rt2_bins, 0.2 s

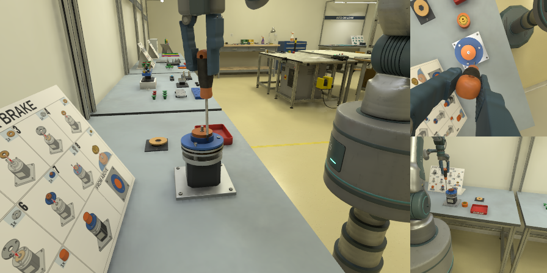R 527 289 307, -3 -3 -100, -94 35 1, 31. Base. Camera 437 813 376, 18 -91 -38, -98 -19 0

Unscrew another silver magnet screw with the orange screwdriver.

0 124 124 128 128 127 39 194 128 128 128
